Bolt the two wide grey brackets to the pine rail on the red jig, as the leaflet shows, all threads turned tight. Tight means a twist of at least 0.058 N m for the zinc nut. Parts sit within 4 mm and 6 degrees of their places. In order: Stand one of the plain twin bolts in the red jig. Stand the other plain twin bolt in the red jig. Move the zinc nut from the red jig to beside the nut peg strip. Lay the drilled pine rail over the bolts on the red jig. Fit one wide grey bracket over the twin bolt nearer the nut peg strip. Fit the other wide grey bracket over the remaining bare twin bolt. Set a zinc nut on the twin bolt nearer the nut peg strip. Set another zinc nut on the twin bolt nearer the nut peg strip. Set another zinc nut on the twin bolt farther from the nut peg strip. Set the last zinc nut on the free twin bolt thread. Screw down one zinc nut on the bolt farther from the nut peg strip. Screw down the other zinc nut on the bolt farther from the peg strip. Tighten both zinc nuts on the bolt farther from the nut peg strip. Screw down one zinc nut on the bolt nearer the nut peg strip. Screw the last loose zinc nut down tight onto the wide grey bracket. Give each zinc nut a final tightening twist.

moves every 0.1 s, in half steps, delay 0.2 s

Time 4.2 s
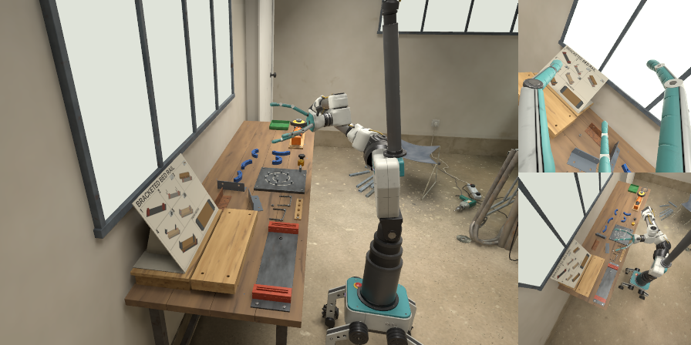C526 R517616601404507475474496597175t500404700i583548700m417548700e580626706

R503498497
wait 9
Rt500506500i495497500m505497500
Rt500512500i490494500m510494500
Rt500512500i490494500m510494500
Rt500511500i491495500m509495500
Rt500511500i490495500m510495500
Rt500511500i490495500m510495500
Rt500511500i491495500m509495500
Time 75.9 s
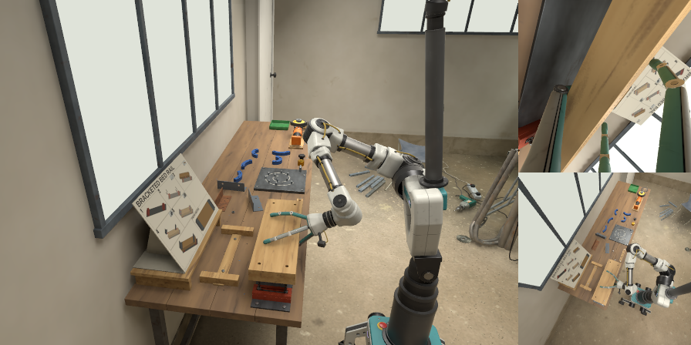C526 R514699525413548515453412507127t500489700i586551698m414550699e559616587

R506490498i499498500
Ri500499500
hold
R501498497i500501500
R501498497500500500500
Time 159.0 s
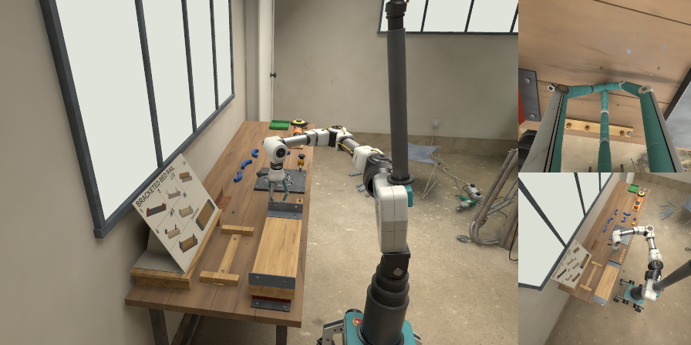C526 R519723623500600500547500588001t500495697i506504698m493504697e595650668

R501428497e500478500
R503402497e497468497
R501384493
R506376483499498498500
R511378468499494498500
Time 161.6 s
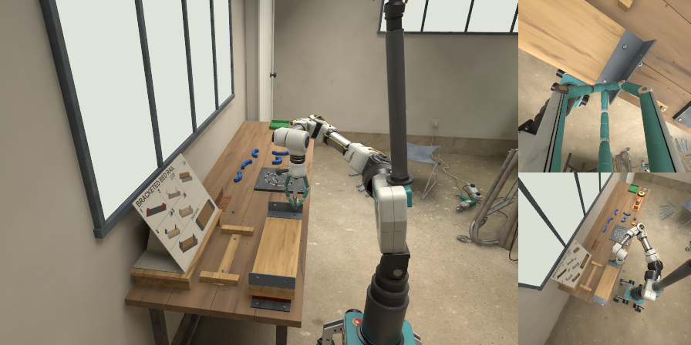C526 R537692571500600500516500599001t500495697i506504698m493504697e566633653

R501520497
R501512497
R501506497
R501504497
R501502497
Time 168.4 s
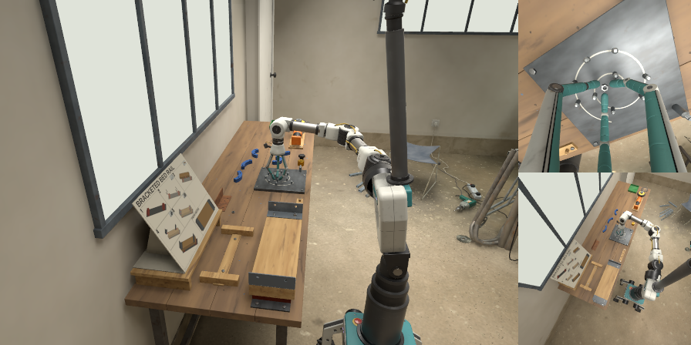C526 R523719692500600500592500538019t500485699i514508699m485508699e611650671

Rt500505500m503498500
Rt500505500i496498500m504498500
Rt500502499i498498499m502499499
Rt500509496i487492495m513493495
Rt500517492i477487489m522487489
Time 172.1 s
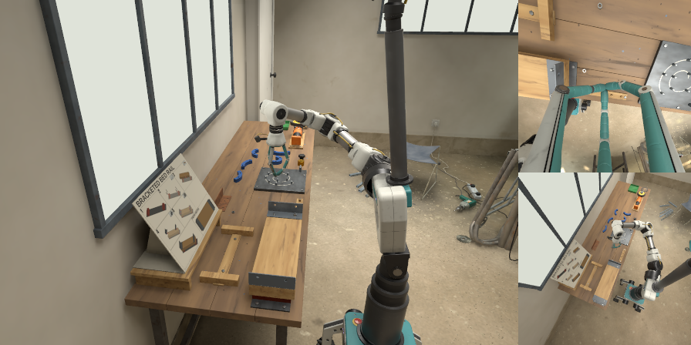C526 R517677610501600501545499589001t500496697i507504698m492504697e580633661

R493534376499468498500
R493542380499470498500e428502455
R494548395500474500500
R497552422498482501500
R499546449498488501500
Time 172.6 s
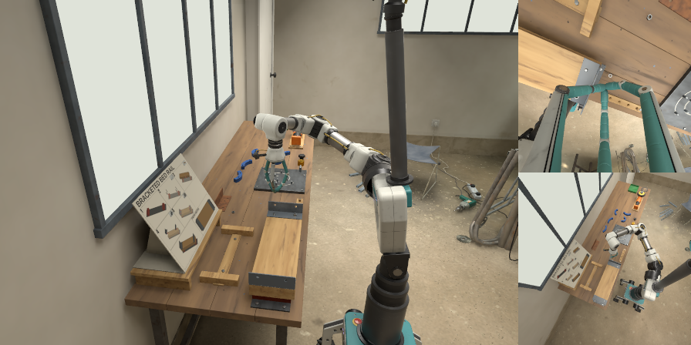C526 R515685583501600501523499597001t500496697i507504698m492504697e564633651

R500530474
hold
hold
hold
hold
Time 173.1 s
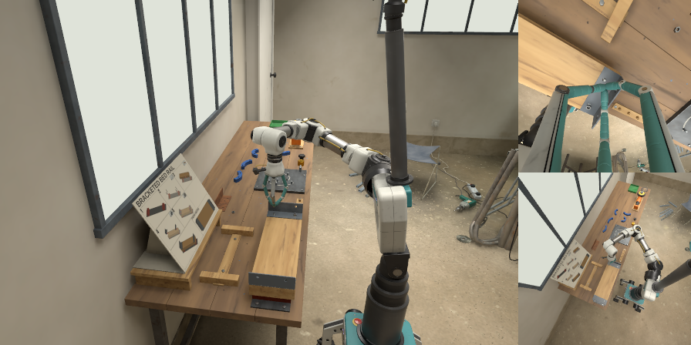C526 R515692574501600501516499599001t500496697i507504698m492504697e560635648

R499516496
R498530494499500503500
R498538494
R500530496
R501520497
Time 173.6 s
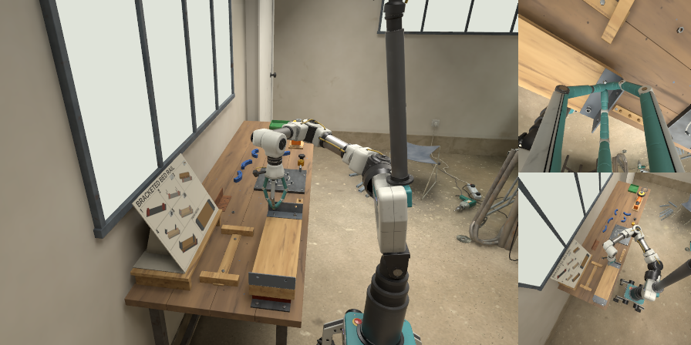C526 R514696574500600500516500599001t500496697i507504698m492504697e560637649

R503512497
R501506497
R501502497
R501502497
hold
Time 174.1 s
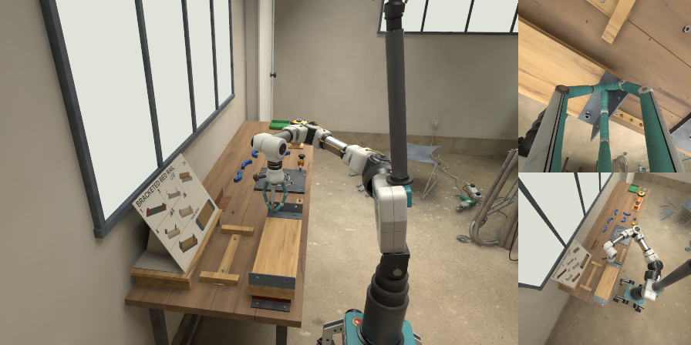C526 R514700574500600500516500599001t500496697i507504698m492504697e560639649

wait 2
R501496497t500512495i481488490m519489491
R501494497t500510496i483490492m517490493
R501486497t500508497i485491493m515491494
R501478497t500507497i487492494m513492495
R501466497m512493495
R503462497t500507498i489493495m511494495
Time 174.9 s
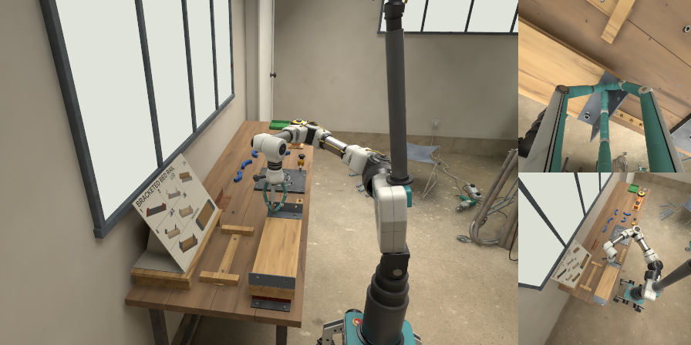C526 R514699574500600500516500599000t500497696i505504698m494504698e560638649

R503462497t500494503i504502502m496502502
Rt500498503i500500502m500500502
R501486497t500500502
Rt500503501i497498501m503499501
Rt500498500i501500500m499500500
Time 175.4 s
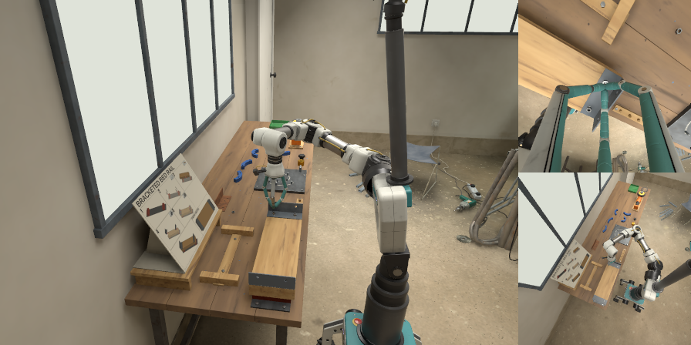C526 R514693574500600500516500599002t500493699i506504699m493504699e559636648

R503476497t500492500i506503500m494503500
R502446499t500487500i511506500m490506500
R489430511502508510500t500489500
R472438526503520525500i506503500
R453468545502530538500
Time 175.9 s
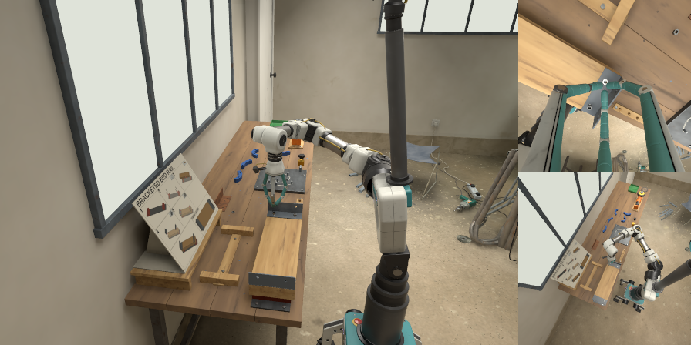C526 R514689574500600500516500599013t500487700i511507700m489506700e559634648

R442498555501536545500
R436522560499538546500
R428532563496540543500
R423538567490542530500e540532531
R416538570487544516500e523528519
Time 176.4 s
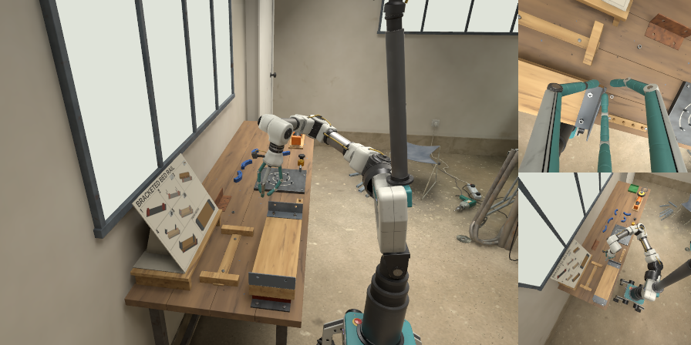C526 R502683584475597503535506593025t500481700i517510700m484510700e567633653

R412538572485544495500e494520500
R411536568484542481500
R414540565485540467500
R417544561486538460500
R426556553489534461500
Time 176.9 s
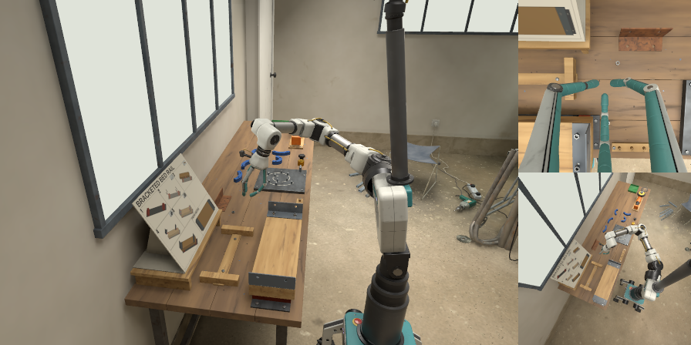C526 R482693600472596504565517574025t500481700i517510700m484510700e566639654

R438572544492530464500
R457578532497522475500
R476574520499514486500
R490552508
R499526503
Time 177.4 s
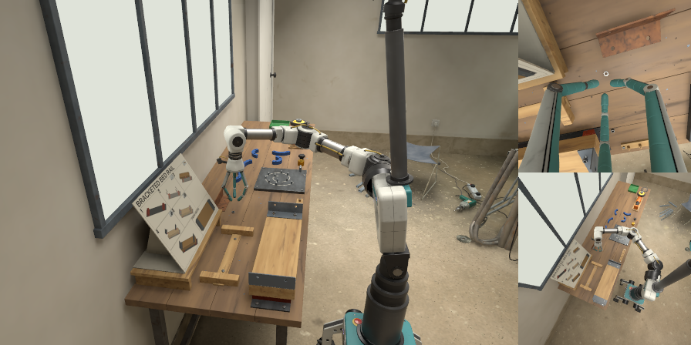C526 R469708611499600500583501556025t500481700i517510700m484510700e552644643

hold
hold
hold
R501516497500502500500
R499534498
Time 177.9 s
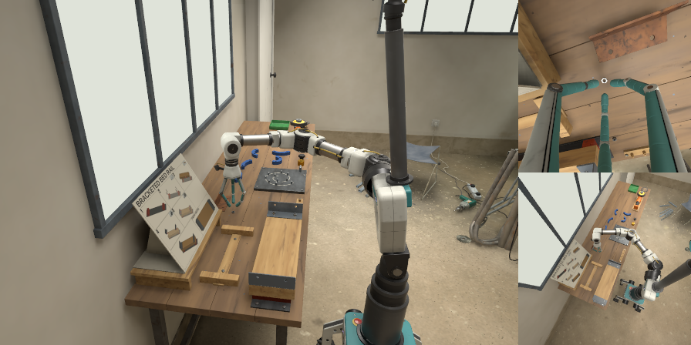C526 R468713612500600500584500555025t500481700i517510700m484510700e552646643

R499546498500504500500
R499542498
R501532497
R501524497
hold
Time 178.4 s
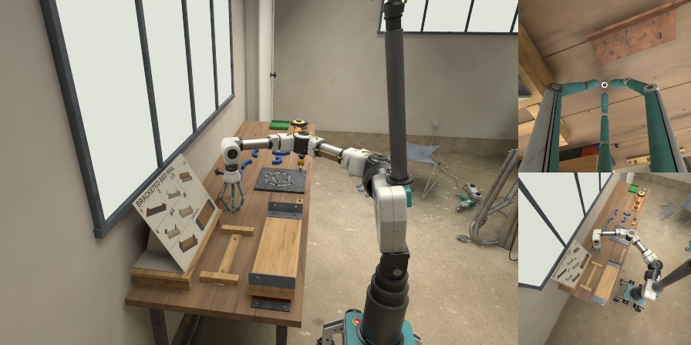C526 R468721612500600500585500553025t500481700i517510700m484510700e552650643

R501504497
hold
Rm499500500
hold
Rt500503500i497499500m502498500
Rt500505500i496498500m504497500
Rt500506500
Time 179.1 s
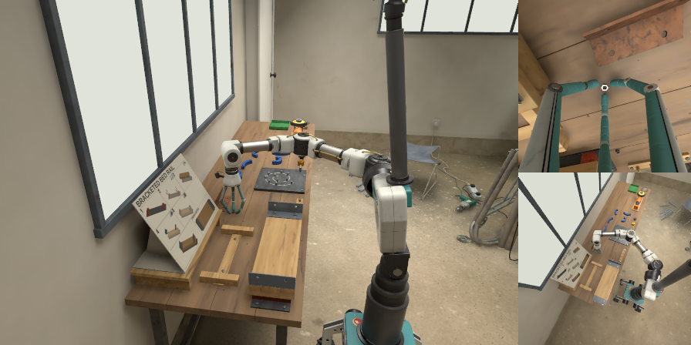C526 R468723612500600500585500553025t500481700i517510700m484510699e552651643

Rt500506500i496497500m504497500
Rt500505500i496497500m504497500
Rt500506500i496497500m504498500
Rt500506500i496498500m504498500
Rt500502499i498499499m502499499
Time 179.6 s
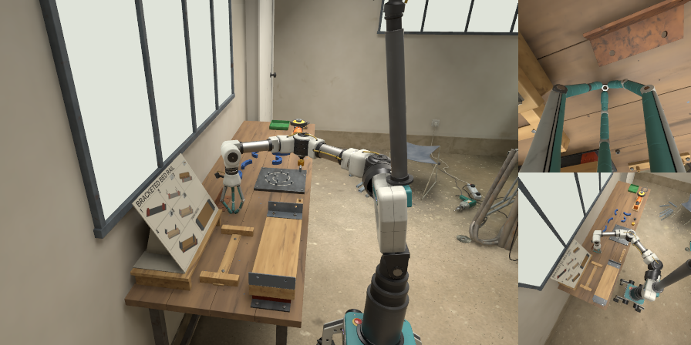C526 R468723611500600500585500553011t500489700i511506700m489506700e552651643

Rt500509496i488493495m512493495
Rt500516492i478487489m522487489
Rt500521490i472484486m527484486
Rt500520492
Ri477487489m523487489
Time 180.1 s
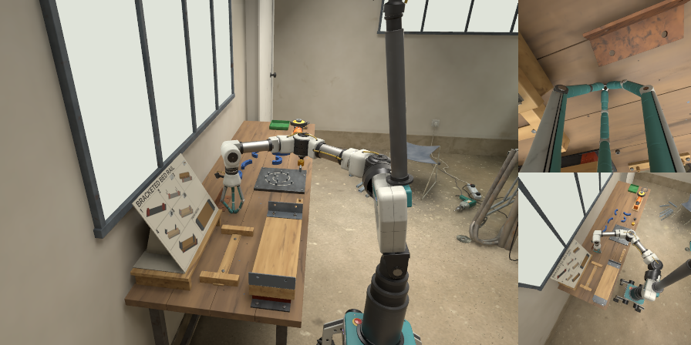C526 R468723611500600500585500553003t500494697i508505698m492505698e552651643

hold
R502504499
hold
R502502499
R502494499
R502482499
R502456499
R502428495501500502500
R509408484501500508500
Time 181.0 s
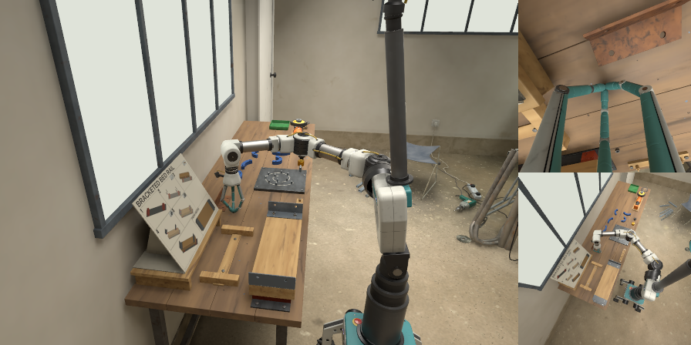C526 R468720612500600500585500553001t500495697i507504698m493504698e552649643

R515404468501502514500
R526418447500504528500
R534438428500504539500e551480542
R541458415499504546500e560490547
R543468408498504548500e556494542
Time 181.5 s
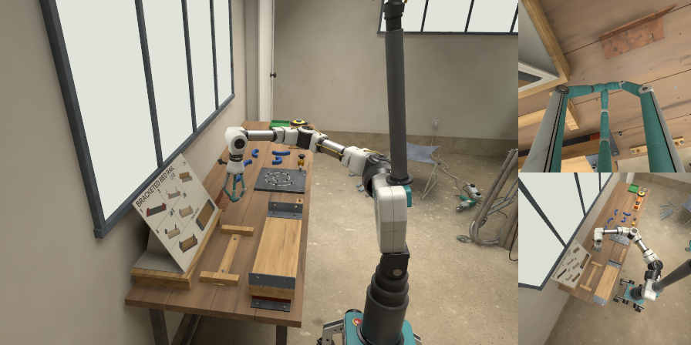C526 R470703604485599501585512552001t500495697i507504698m493504698e557642648

R544478405496504549500
R542484406496504549500
R543488408496504549500
R540488411497504546500
R536492423497502540500
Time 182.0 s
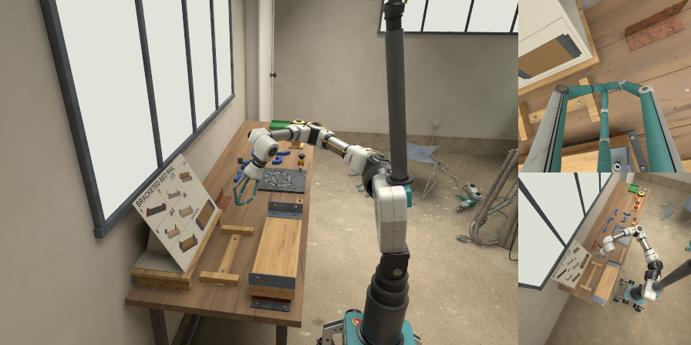C526 R477697585450586500576544548001t500495697i507504698m493504698e567641655

R527494438496502532500
R517496463497500519500
hold
hold
R501498497
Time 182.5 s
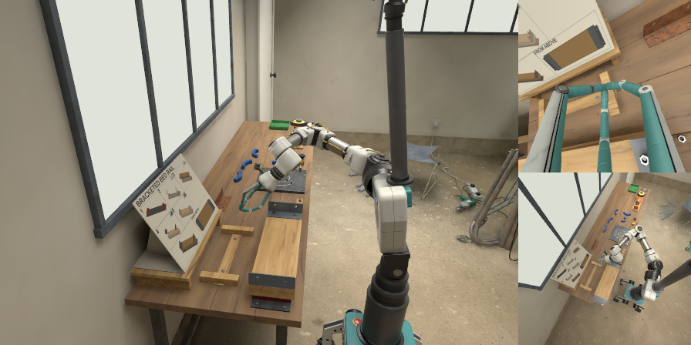C526 R481695573432573499565561546001t500495697i507504698m493504698e566642654

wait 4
R502500499
hold
hold
hold
B500501500
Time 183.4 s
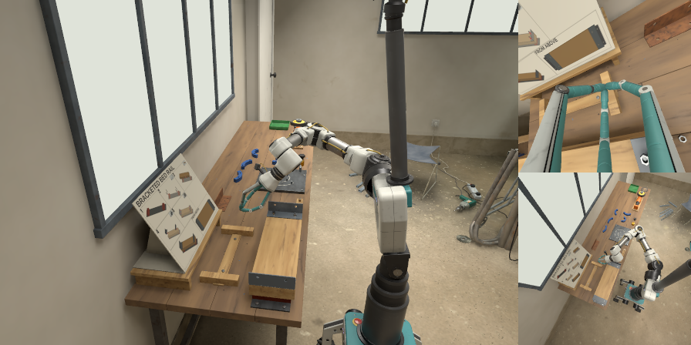C526 R481696573432574499565560546001t500495697i507504698m493504698e566642654

B495507500
B488517500
B479530500
B472541499
R500496485503502501500 B467547499
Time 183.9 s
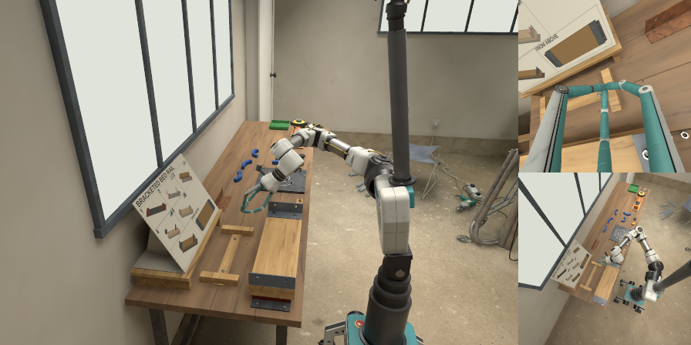C526 R484696568432574498565561546001t500495697i507504698m493504698e569642647

B466549499
B467547500
B470542500
B475533500
B483522499
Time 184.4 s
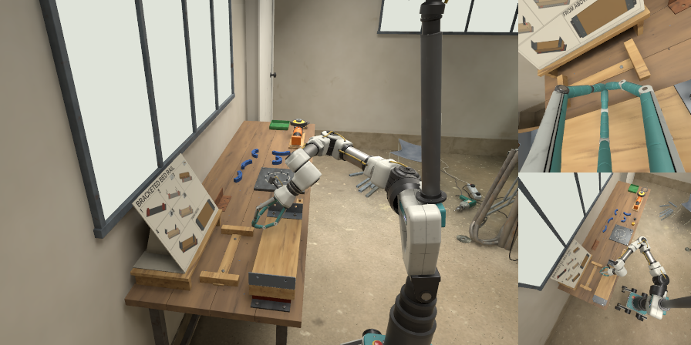C526 R497696537432573500565560546001t500495697i507504698m493504698e581642619

B492510500
hold
hold
hold
R503496497500498500500
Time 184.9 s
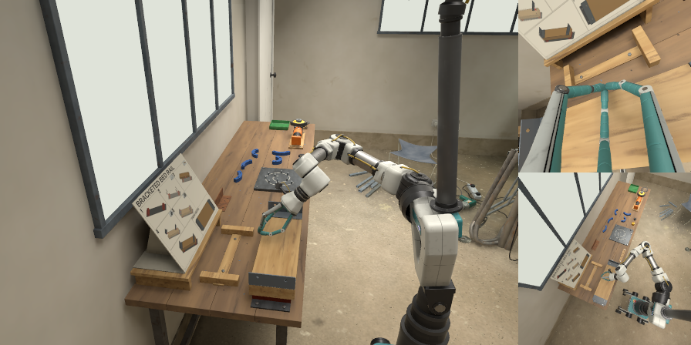C526 R500696532432573500565560546001t500495697i507504698m493504698e587643614

hold
R501496491
hold
hold
hold
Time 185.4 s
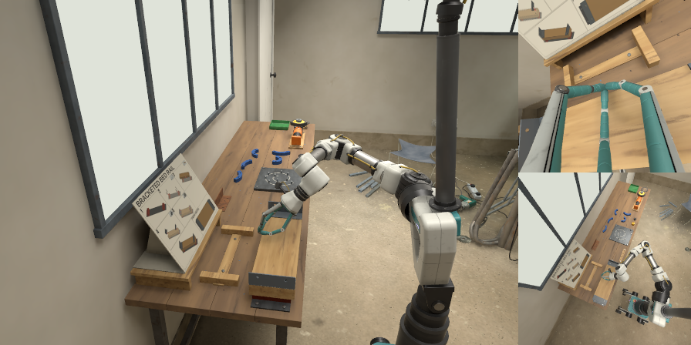C526 R500696532432573499565560546001t500495697i507504698m493504698e586642613

R508492473499502492500
R517488446499502481500
R522482416499504470500
R526480399498504464500
R530480391497506460500e416466413
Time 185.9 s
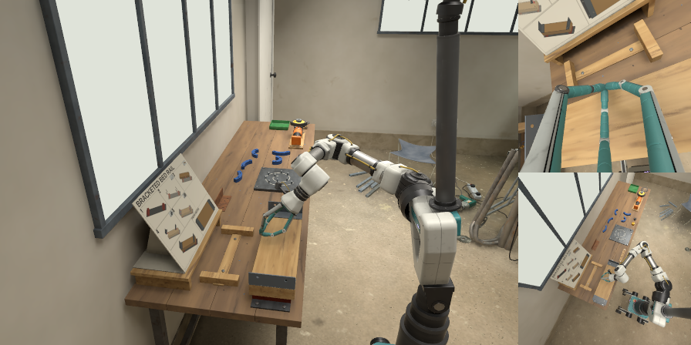C526 R503695525439579499571555545001t500495697i507504698m493504698e579640608

R531480389497506460500e420472407
R531480390497506460500e424480403
R531482389497506460500e430486401
R531484390497506460500
R529486391499506460500
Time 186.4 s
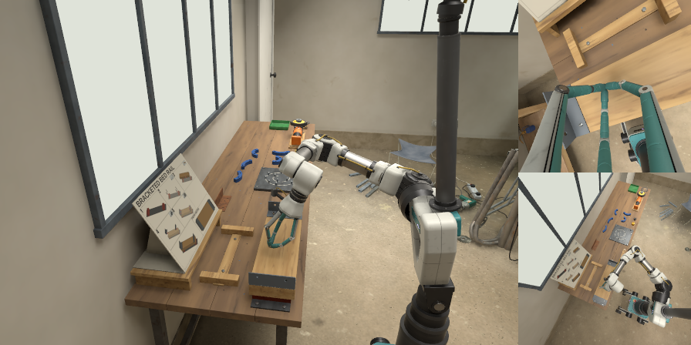C526 R511692502465594500586532540001t500495697i507504698m493504698e561634586

R530488393500506461500
R527492396498506464500
R525498412498504468500
R520504432498504475500
R512504461
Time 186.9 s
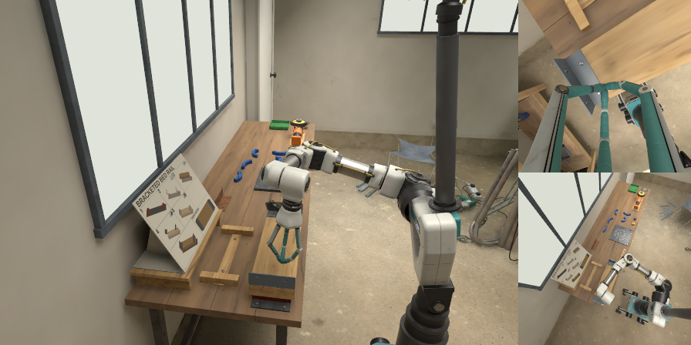C526 R519690479494600500593506536001t500495697i507504698m493504698e549633562

R505502481
hold
hold
hold
R501514497
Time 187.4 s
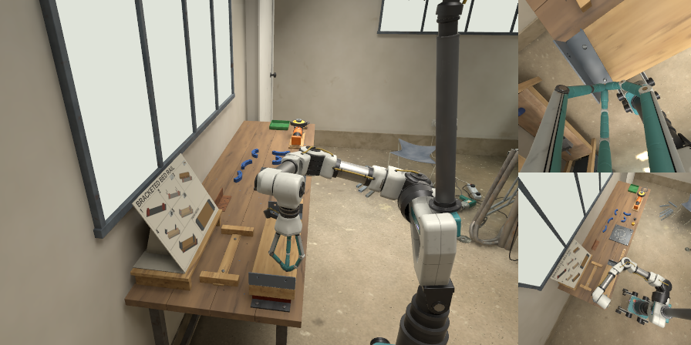C526 R521691474500600500594500535001t500495697i507504698m493504698e548634557

R501526497
R499534498
R499530498
R499524498
R501518497
R501514497
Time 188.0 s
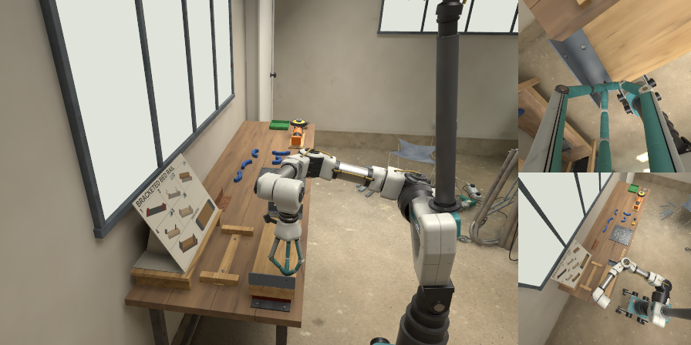C526 R520697474500600500594500535001t500495697i507504698m493504698e547638558

hold
R502506499
R502504499
hold
R501502497
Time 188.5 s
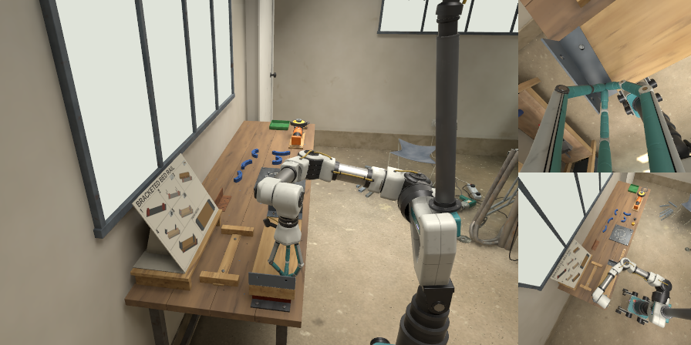C526 R520700474500600500594500535001t500495697i507504698m493504698e547639558

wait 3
R501498497t500515494i478488490m522487489
R501494497t500512495i481489491m519489491
R501488497t500510496i484491493m517490493
R501478497t500509497i485492494m515491494
R503466497500500500500t500508497i487492494m514492494
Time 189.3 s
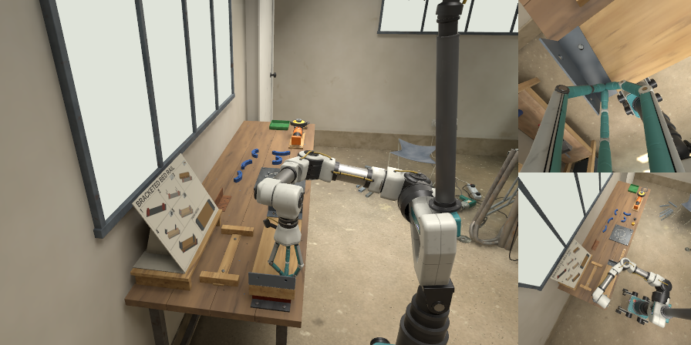C526 R520700474500600500594500535001t500495697i507504698m493504698e547639558

R503460497t500507498i488493495
R501462497i489493496
R502470499t500499503i500500502m501499502
R502482499
Rt500501502i498499501m502498501
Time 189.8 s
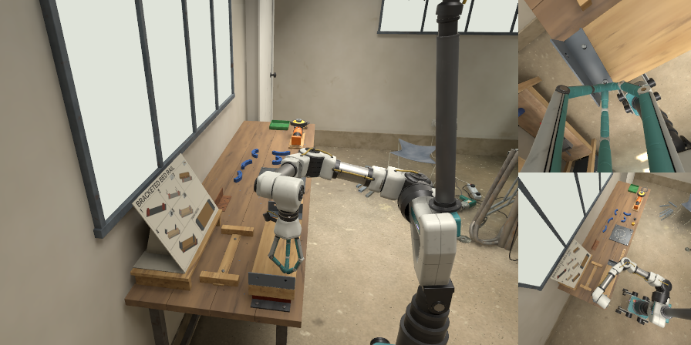C526 R520693474500600500594500535000t500496697i505503698m495503698e547636557

Rt500503500i496497500m504497499
Rt500504498i495497498m506496497
R501476497t500501499i497498498m504498498
R501446497t500494499i504502498m497502498e507464495
R503408497t500487500i510505500m490505500e515434494
R504384499t500487500i510506500m489506500e522414491
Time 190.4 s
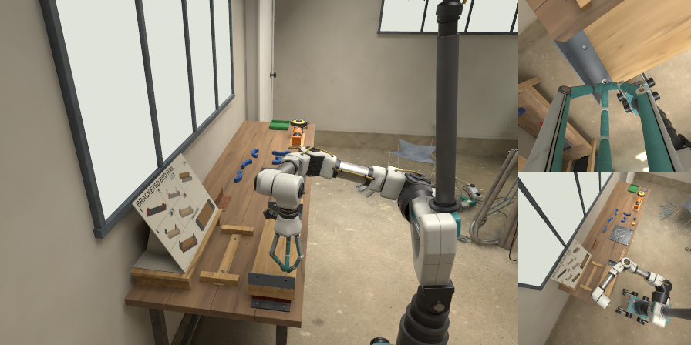C526 R520690474500600500594500535000t500495700i506504700m495503700e548633557

R504372500501500502500e530400488
R501368504t500497500i503502500e536400488
R505370517501500508500e547398505
R505376535500500517500e554410526
R509388555500500526500
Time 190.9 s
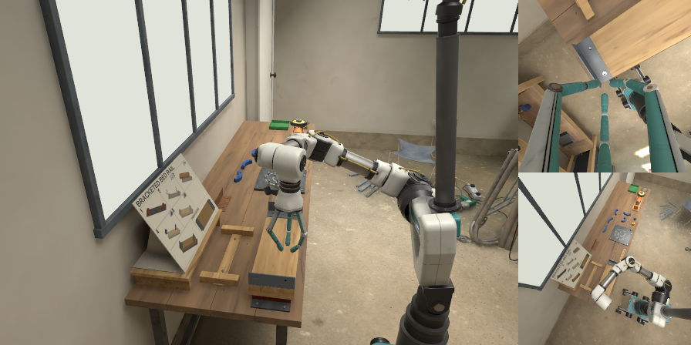C526 R520668475499600500594501535025t500481699i516509699m484509700e553616555

R509406572500502532500
R508422585502502538500
R511434592502502542500
R513446596503500544500
R512456599501500545500
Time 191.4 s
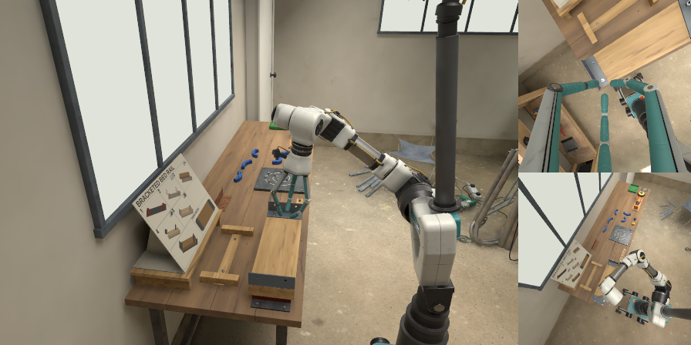C526 R520643489477597500591521535025t500481700i516509699m483510700e568599570

R509466604501502545500
R511474608500502543500
R511482612502502538500e585532610
R508490617501502530500e586546608
R505498621502502521500e587556603
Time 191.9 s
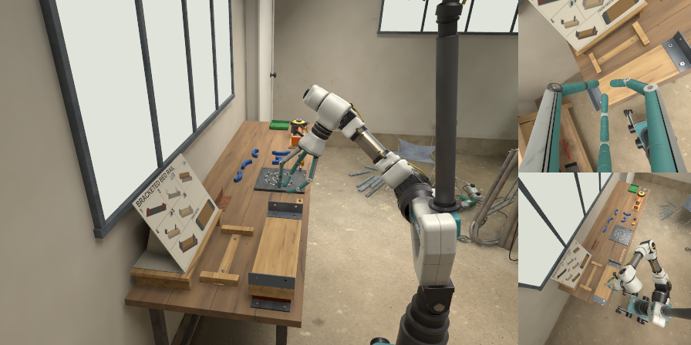C526 R520635510449586500581548534025t500481700i516510699m483510700e582600590

R503508626501500513500e583568594
R501520627501500502500
R501528625499502492500
R498536617499502481500
R497542611500502474500
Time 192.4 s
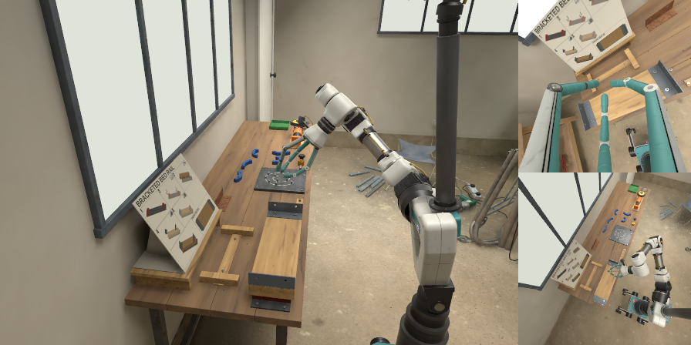C526 R520635540436577501573560534025t500481700i516510699m483510700e603614614

R497548605500502468500
R495554599500502463500e519534520
R495560595500502461500
R495566590499500460500
R495574584500502461500
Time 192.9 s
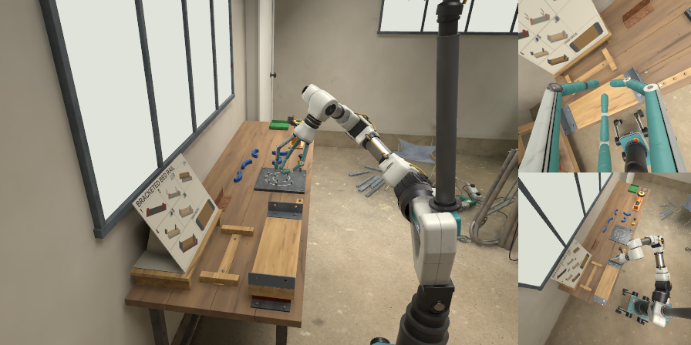C526 R520647565455589500584543532025t500481700i516510699m483510700e608623620

R495582579500502463500
R494592571502502467500
R496600564501500470500
R496608555500500474500
R498614548500500478500e494536507
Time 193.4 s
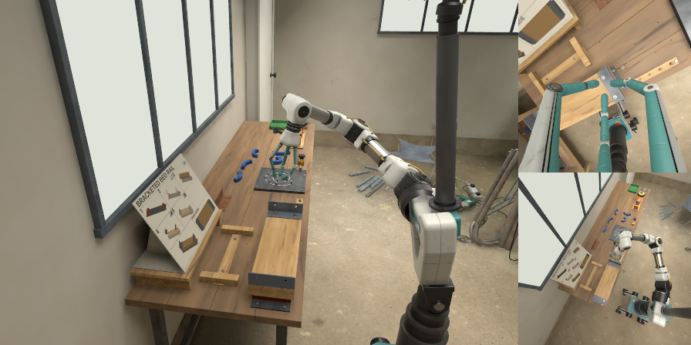C526 R520666583482598500593518531025t500481700i516510699m483510700e605630621

R499618539501502482500e499536507
R498622533501502487500e499540507
R499624524500500489500e499544507
R500624517500500494500e503542507
R502608510500500496500
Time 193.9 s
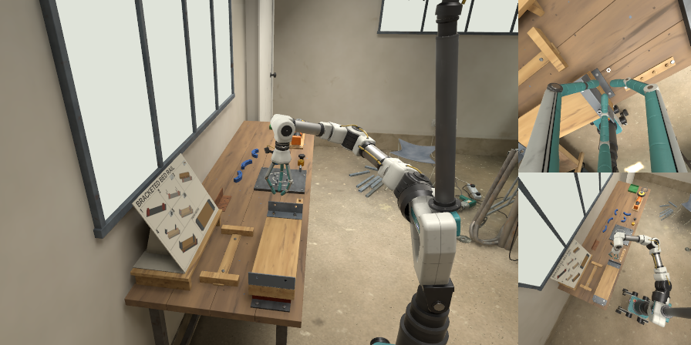C526 R520692593497600500595503531025t500481700i516510699m483510700e604638622

R501588504
R502558499
hold
hold
R501498497
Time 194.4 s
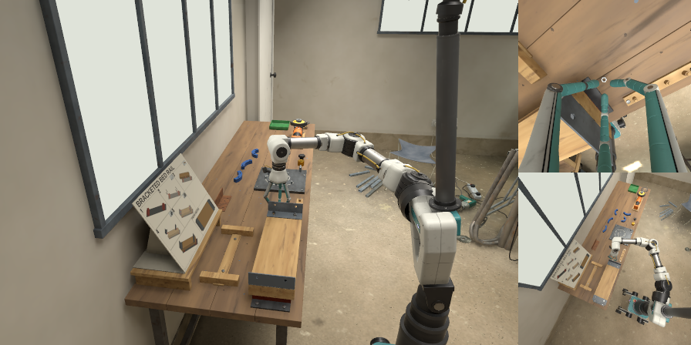C526 R520713595500600500595500531025t500481700i516510699m483510700e605644623

hold
hold
R500510496500496500500
R500528496500492500500
R500542496500490500500
